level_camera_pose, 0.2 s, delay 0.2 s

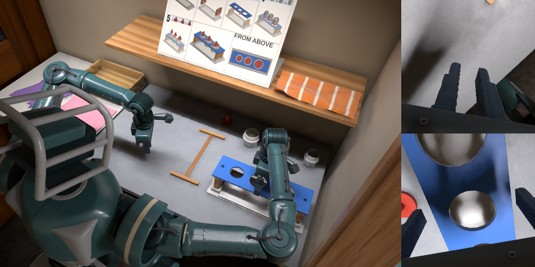R 237 890 615, 0 100 0, -46 0 -89, 110. L -170 877 737, 0 100 0, -2 0 -100, 20. Base. Camera 1012, 2 73 68, 100 -3 0
R559723404500600500454500411110 L458719434500600500498500400020 B500500500

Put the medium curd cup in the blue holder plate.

R558711417491599514437505423110
